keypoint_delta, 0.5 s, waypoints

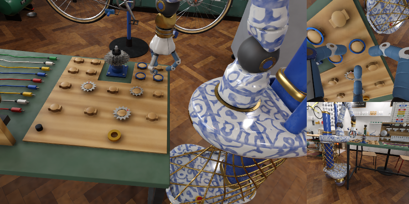R 62 484 661, 0 100 0, 45 0 -89, 46, tips 0 -32 136, 27 15 132, -26 15 132. Base. Camera 1401, 5 71 70, 100 -8 0

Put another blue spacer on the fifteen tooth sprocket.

R498522500498501503502501495t500500496i501500500m499500500 B500500500
